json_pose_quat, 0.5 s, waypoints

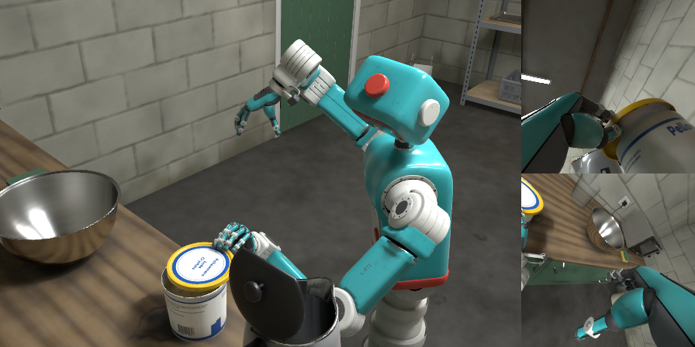R 338 -22 1145, 1 0 -100, 100 -4 1, 63, tips 10 -8 81, 14 69 82, 3 70 83, -8 70 80, -19 69 68. L 410 187 1019, 52 85 11, 6 10 -99, 2, tips 10 -23 82, 14 -35 83, 3 -35 82, -9 -35 81, -18 -30 72. Camera 330 919 1585, 0 -87 -49, -100 0 -1
{"right": {"position": [0.338, -0.022, 1.145], "rotation": [0.003, 0.723, 0.691, 0.002], "gripper": 0.063, "thumb": [0.010, -0.008, 0.081], "index": [0.014, 0.069, 0.082], "middle": [0.003, 0.070, 0.083], "ring": [-0.008, 0.070, 0.080], "little": [-0.019, 0.069, 0.068]}, "left": {"position": [0.410, 0.187, 1.019], "rotation": [0.718, -0.641, 0.180, -0.202], "gripper": 0.002, "thumb": [0.010, -0.023, 0.082], "index": [0.014, -0.035, 0.083], "middle": [0.003, -0.035, 0.082], "ring": [-0.009, -0.035, 0.081], "little": [-0.018, -0.030, 0.072]}}

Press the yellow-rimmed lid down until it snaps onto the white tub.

{"left": {"position": [0.410, 0.189, 1.007], "rotation": [0.673, -0.688, 0.193, -0.190], "gripper": 0.032, "thumb": [0.010, -0.010, 0.082], "index": [0.014, -0.051, 0.082], "middle": [0.003, -0.051, 0.082], "ring": [-0.008, -0.052, 0.080], "little": [-0.019, -0.051, 0.073]}}
